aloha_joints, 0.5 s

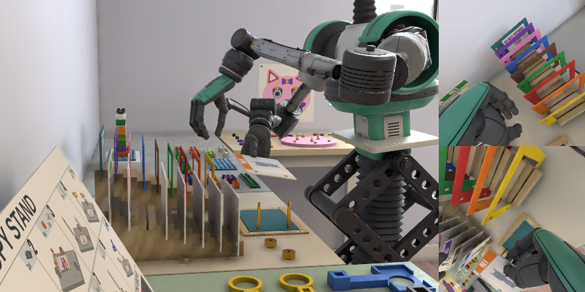R joints 30 33 -56 126 41 -56 156, 371 111 143, 13 99 -6, 28 -9 -95, 0, tips 16 41 124, 22 54 125, 4 53 125, -12 51 121, -27 51 110. L joints 81 53 -70 120 59 -86 63, 478 131 211, -13 -3 -99, -99 4 13, 15, tips 15 -32 124, 21 -62 126, 4 -62 126, -12 -62 122, -27 -64 110. Torso joints 246. Base. Camera 663 1334 391, -17 -97 -17, -99 17 1
[1.407, 0.921, -1.220, 2.102, 1.032, -1.493, 1.094, 0.15, 0.015, -0.032, 0.124, 0.021, -0.062, 0.126, 0.004, -0.062, 0.126, -0.012, -0.062, 0.122, -0.027, -0.064, 0.110, 0.532, 0.578, -0.982, 2.205, 0.715, -0.969, 2.730, 0.00, 0.016, 0.041, 0.124, 0.022, 0.054, 0.125, 0.004, 0.053, 0.125, -0.012, 0.051, 0.121, -0.027, 0.051, 0.110, 0.246, 0.000, 0.000, 0.000]

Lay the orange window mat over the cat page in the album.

[1.319, 0.777, -1.372, 2.174, 0.528, -1.483, 1.352, 0.16, 0.015, -0.032, 0.124, 0.021, -0.062, 0.126, 0.005, -0.062, 0.126, -0.012, -0.062, 0.122, -0.027, -0.064, 0.110, 0.507, 0.558, -0.998, 2.142, 0.781, -1.004, 2.742, 0.00, 0.017, 0.057, 0.117, 0.021, 0.044, 0.121, 0.004, 0.048, 0.123, -0.013, 0.050, 0.121, -0.027, 0.052, 0.110, 0.246, 0.000, 0.000, 0.000]
